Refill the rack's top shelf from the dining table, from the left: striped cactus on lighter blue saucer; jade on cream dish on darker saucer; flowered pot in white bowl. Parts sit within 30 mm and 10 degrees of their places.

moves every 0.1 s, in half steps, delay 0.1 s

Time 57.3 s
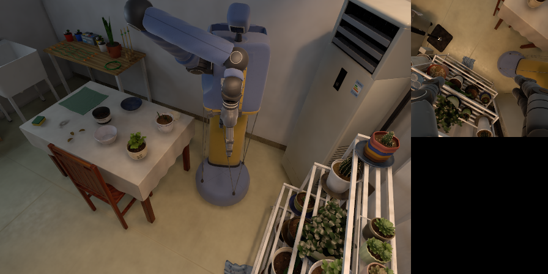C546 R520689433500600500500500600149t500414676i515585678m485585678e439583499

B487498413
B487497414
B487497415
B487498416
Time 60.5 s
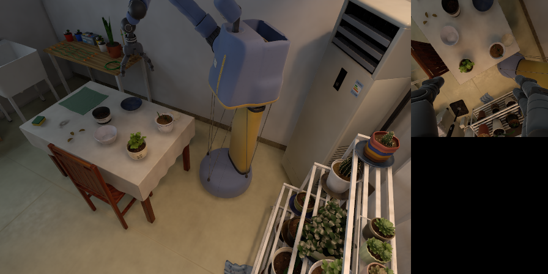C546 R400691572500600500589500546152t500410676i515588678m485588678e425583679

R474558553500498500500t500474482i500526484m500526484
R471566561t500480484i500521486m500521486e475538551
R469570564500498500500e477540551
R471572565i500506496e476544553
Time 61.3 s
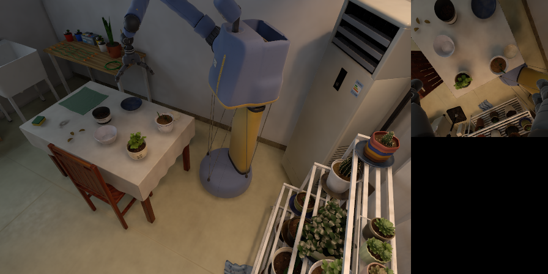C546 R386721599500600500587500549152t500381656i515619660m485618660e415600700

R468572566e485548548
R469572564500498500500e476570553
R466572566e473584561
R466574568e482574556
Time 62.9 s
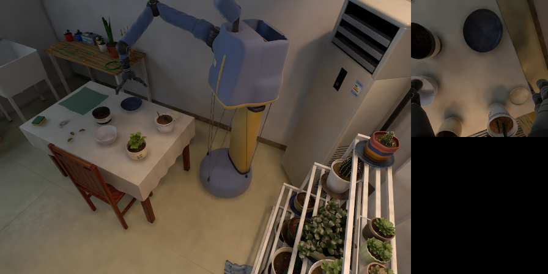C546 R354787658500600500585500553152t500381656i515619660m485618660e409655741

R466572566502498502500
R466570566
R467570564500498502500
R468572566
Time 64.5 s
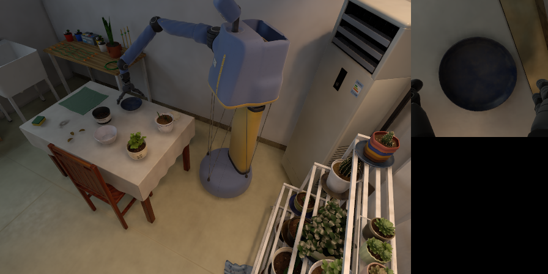C546 R336837692500600500584500555152t500381656i515619660m485618660e409687746

hold
R502496500
R500496500
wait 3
R498516498
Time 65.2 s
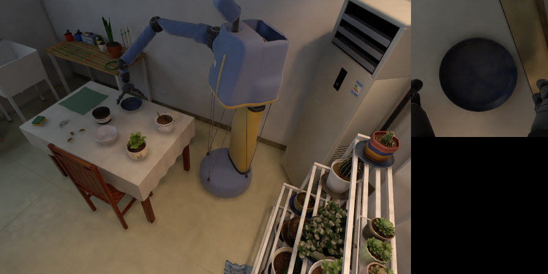C546 R336837692500600500584500555152t500381656i515619660m485618660e409687746

R494536497
R494542499
R494536499
R498518500
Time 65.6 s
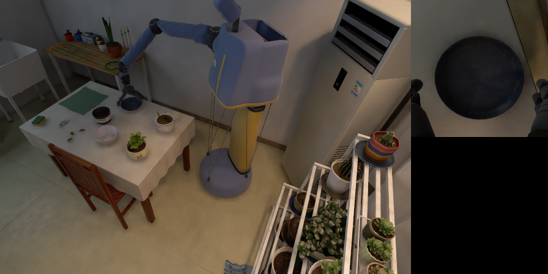C546 R335844692500600500584500555152t500381656i515619660m485618660e408691743

hold
hold
R502496498
Rt500504504i500495503m500495502
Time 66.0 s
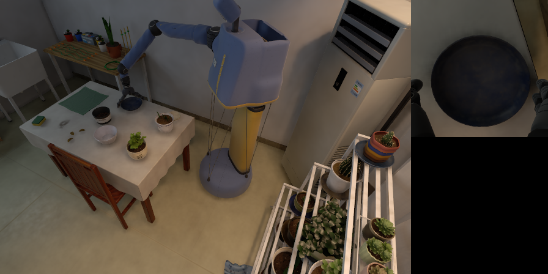C546 R334846692500600500584500555152t500381656i515619660m485618660e407692742

Rt500512511i500487509m500487509
Rt500511510
Rt500512509i500489507m500488508
Rt500513509i500490507m500488508
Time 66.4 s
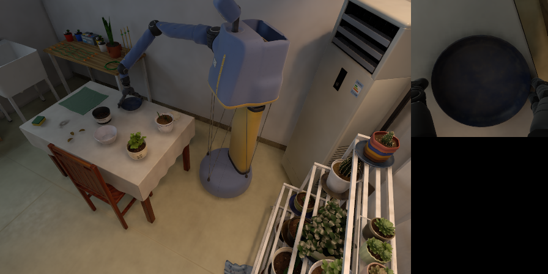C546 R334847692500600500584500555152t500390665i515610666m485609667e407692742

Rt500501500i500485509m500498501
Rt500502501i500497501m500496502
Rt500507503i500494502m500492504
Rt500515507i500493502m500489505
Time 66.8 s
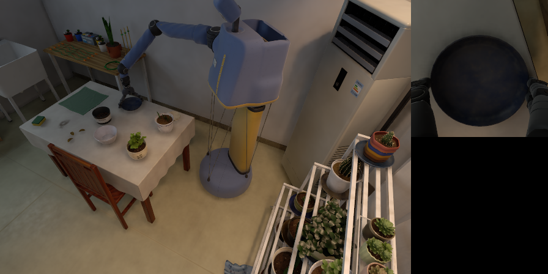C546 R334846692500600500584500555152t500392666i515603671m485606669e407692742

Rt500516508i500491504m500488505
Rm500488506
Ri500490505
R504494501m500488506
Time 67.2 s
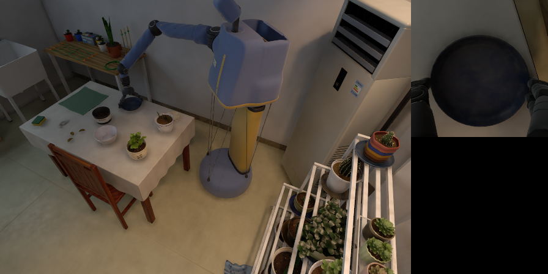C546 R334847692500600500584500555152t500394667i515603670m485605669e407692742

R504478499
R505456495
R510432483
R518418470
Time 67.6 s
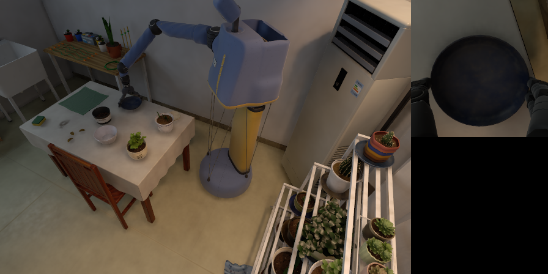C546 R334842691500600500584500555152t500394667i515603670m485605669e408690743

R528416447500498500500e498464502
R536422430e493464493
R542428421500498498500
R544432419500498498500
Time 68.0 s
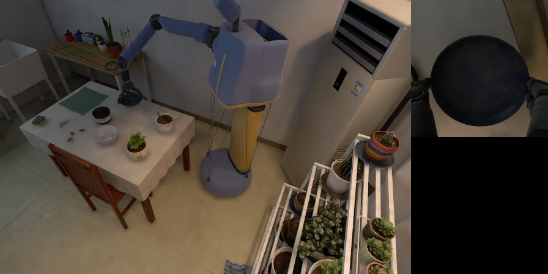C546 R339826681499600499583501555152t500394667i515603670m485605669e409681746

R542432419500496498500t500515508i500491504
R544432419
R544432417500498498500e484470473
R544434417500498498500
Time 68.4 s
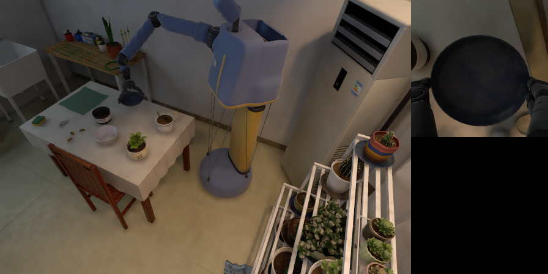C546 R348812664499600500582501557152t500394667i515603670m485605669e408676743

R542432417
R544432419500498498500
R544432419500496500500
R544434419e480470457
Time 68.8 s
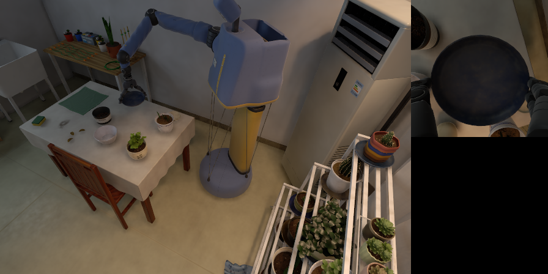C546 R357798647499600500582501558152t500394668i515603670m485605669e404669737

R542432417500498498500e479466451
R542432419500498498500e481462451
R544432419e484440445
R544430419500496498500e484436439
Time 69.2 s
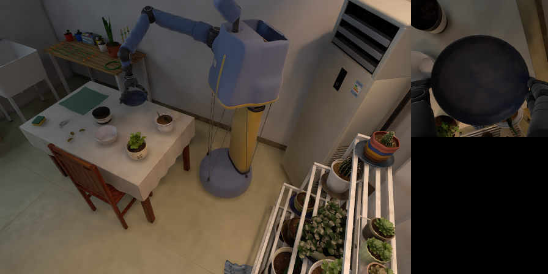C546 R366784630499600500581500559152t500394668i515603670m485605669e400662727

R544432419e486450443
R544434419e489446438
R544432419498498500500e495428433
R544432419e497440437
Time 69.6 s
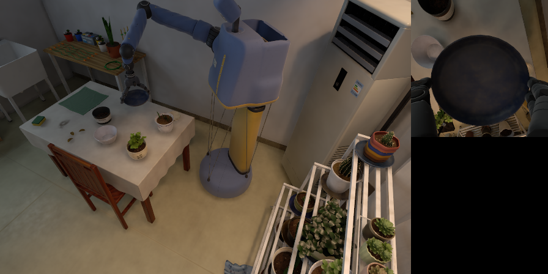C546 R375769612500600500580500561152t500394668i515603670m485605669e397648713

R544432419500498500500e495458437
R543434421500496498500e495466437
R544432419e504444430
R544434419e512428427
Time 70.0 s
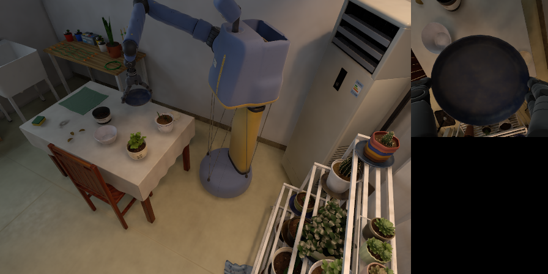C546 R384755595499600500578500562152t500394668i515603670m485605669e396636698

R544432419500498500500e512438429
R541432421500496500500e509458435
R539438427e508468443
R535446436e509472449
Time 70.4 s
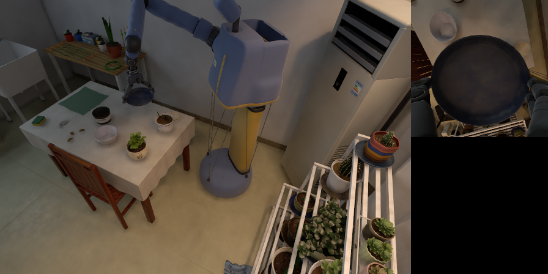C546 R392741578500600500577500563152t500394668i515603670m485605669e399622682

R527456449e508478459
R522466461500498500500e513472465
R513480478e511478481
Re503494496
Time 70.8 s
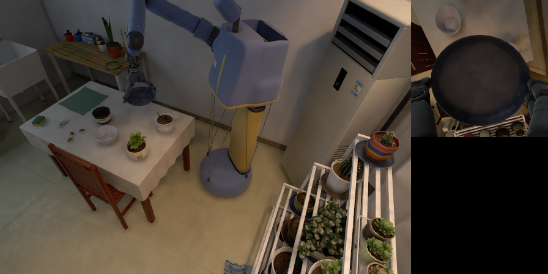C546 R398732566500600500577500564152t500394668i515603670m485605669e402615672

hold
hold
hold
hold
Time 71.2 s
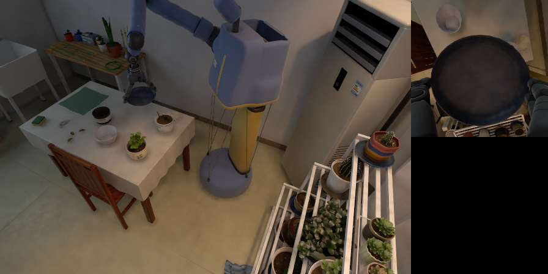C546 R398731565500600500577500564152t500394668i515603670m485605669e402613671

R507498497
hold
Ri500492504m500487506
hold
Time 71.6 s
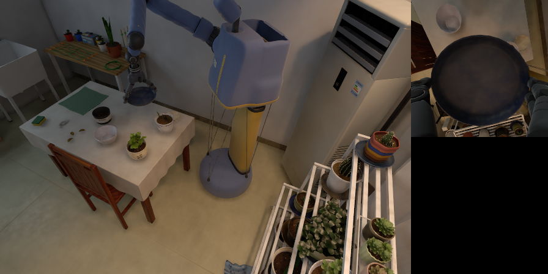C546 R399732565500600500577500564152t500394668i515603670m485605669e402613671

hold
B500500501
B501500505
B503500510
B504501516
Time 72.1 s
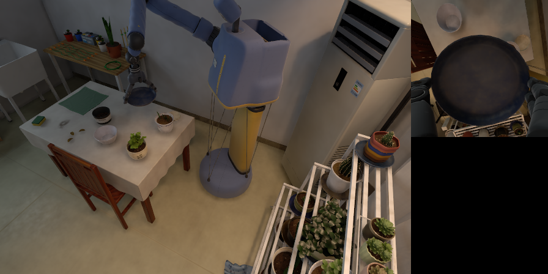C546 R399731564500600500576500565152t500394668i515603670m485605669e402613670

B505501522
B507501528
B508501533
B509502538
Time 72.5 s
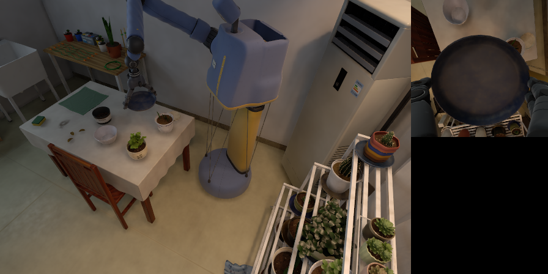C546 R401732551500600500571500570152t500394668i515603670m485605669e397613658

B511502543
B512502548
B513502553
B514503558
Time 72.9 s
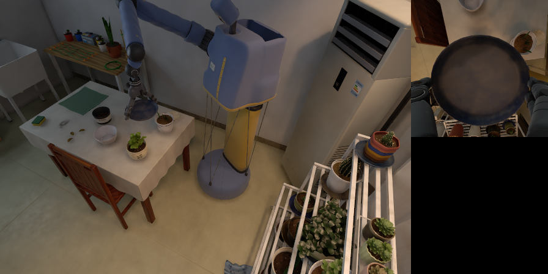C546 R408732527500600500561500579152t500394668i515603670m485605669e389613635

B515503562
B516503565
B517503569
B518504573
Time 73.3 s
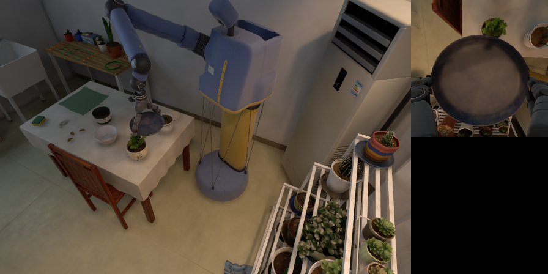C546 R422732496500600500545500589152t500394668i515603670m485605669e384613600

B518504576
B519504578
B519504580
B520505582
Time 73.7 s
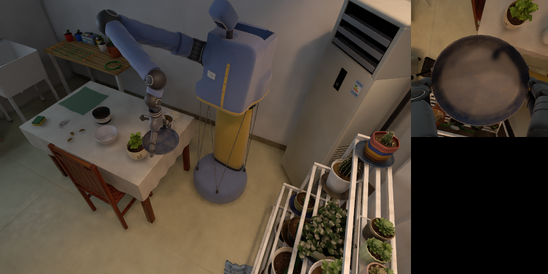C546 R447732463500600500523500597152t500394668i515603670m485605669e386613555

B520505584
B521504585
B521504586
B521505587
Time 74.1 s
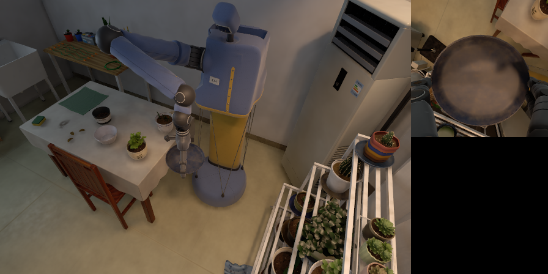C546 R482732434500600500498500600152t500394668i515603670m485605669e400613508

B521505587
B521505586
B521505586
B521504585
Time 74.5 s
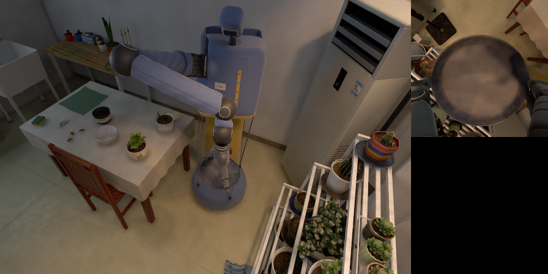C546 R525732414500600500472500596152t500394668i515603670m485605669e426613465

B520504583
B519504581
B519504579
B519504577
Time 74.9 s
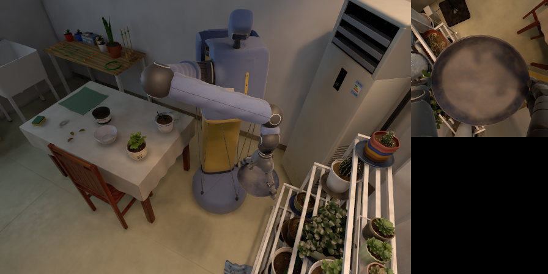C546 R569732406500600500450500586152t500394668i515603670m485605669e461613431

B518504575
B517504571
B516504567
B516503564
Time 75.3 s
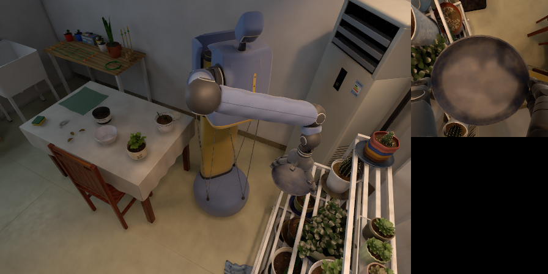C546 R609732408500600500432500573152t500394668i515603670m485605669e499613409

B515502560
B513502555
B512503551
B511503546
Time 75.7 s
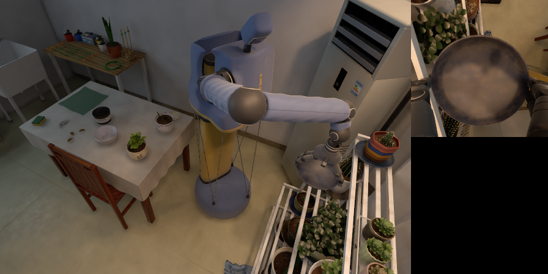C546 R639732416500600500420500560152t500394668i515603670m485605669e532613397

B510502541
Rt500515507i500493503m500486506 B509501536
B508501531
B506501525
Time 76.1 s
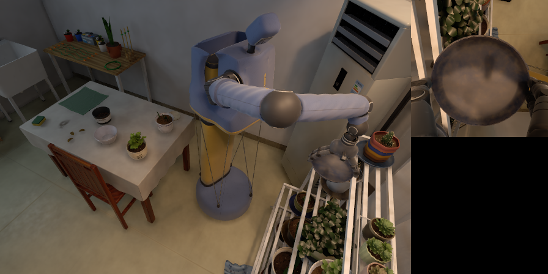C546 R660732425500600500413500550152t500394668i515603670m485605669e557613393

B505501519
B503500514
B502500508
hold
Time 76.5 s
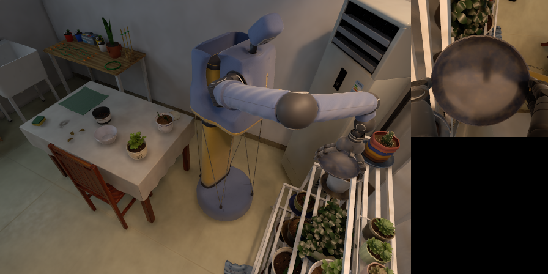C546 R668732430500600500411500545152t500394668i515604669m485605669e569613392

hold
R519500500
R541502494
R564504487
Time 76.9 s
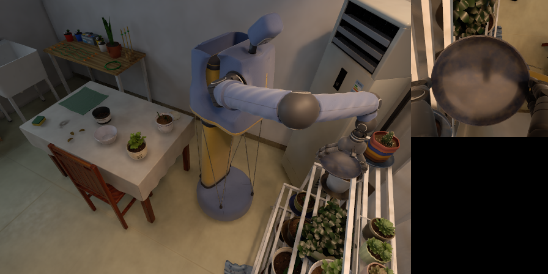C546 R671732429500600500411500545152t500394668i515604669m485605669e571614392

R578506484
R591506478
R598506473e575514531
R598506468e576514536
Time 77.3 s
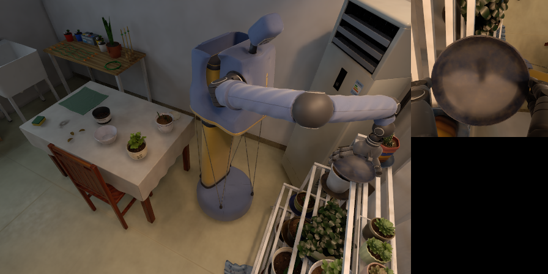C546 R688734424499600501411499545152t500394668i515604669m485605669e583616396

R595506466
R587510464
R573516464i500492504m500485507
R549528476
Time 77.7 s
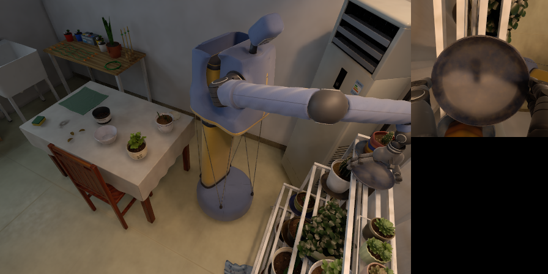C546 R708736416499600501411499545152t500394668i515604669m485605669e599620404

R528540489
R509538496
R502530501
R501520503
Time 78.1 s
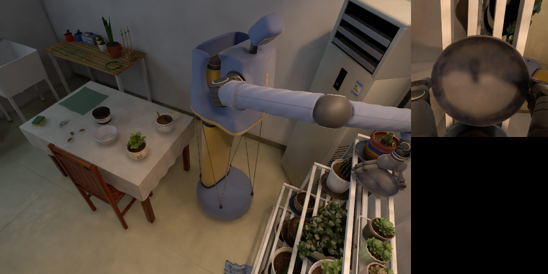C546 R713745413500600500411499545152t500394668i515604669m485605669e606626406

R500516504
R500508504
hold
hold
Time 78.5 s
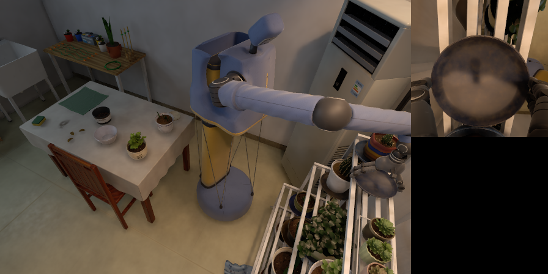C546 R713747414500600500411500545152t500394668i515604669m485605669e606628405

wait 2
R500502504
R500506504
R501496503500500500500
R501496503
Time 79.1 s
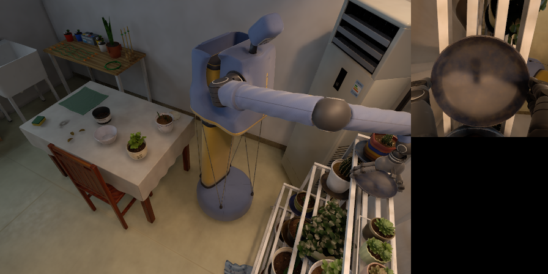C546 R713748414501600500411501545152t500394667i515604669m485605669e606629404

hold
R500498504
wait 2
R500498504t500512506i500494503m500487507
R500498504501498503500t500505503i500497502m500495503
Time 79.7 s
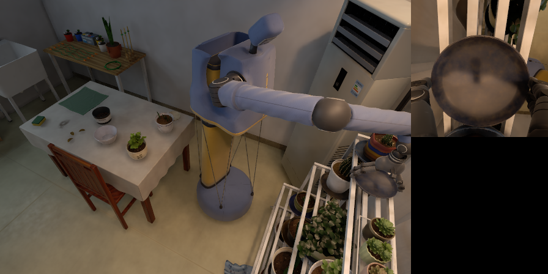C546 R713748414501600500411501545152t500394667i515604669m485605669e606629404

Rt500499500i500501500m500501500
Rt500498498i500502498m500502498
Rt500497497i500503497m500503497
Rt500497497i500504496m500504496
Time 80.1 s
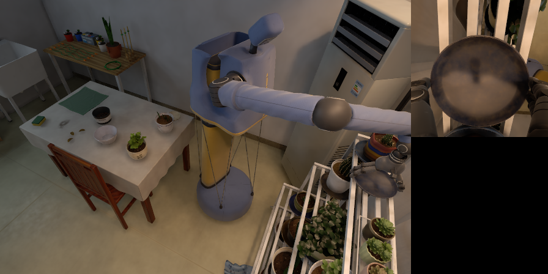C546 R713748414500600500411500545152t500392666i515605669m485607668e606629405

Rt500490491i500512493m500511493
Ri500512493
hold
Rm500503498
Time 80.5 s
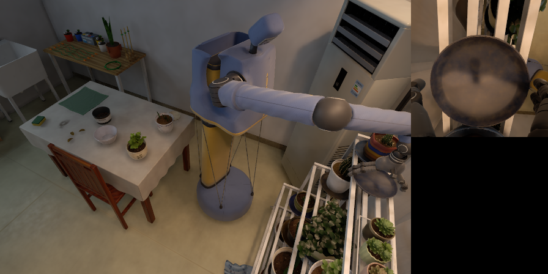C546 R713748414500600500410500545152t500383658i515616662m485617661e607629405

R501496503
R501482503
R500462504
R483444513
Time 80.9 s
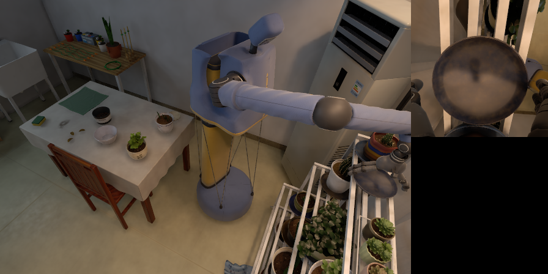C546 R714745414500600500410500544152t500382657i515618660m485618660e607628405

R463438522
R437450535
R417470546
R407480549e432478469
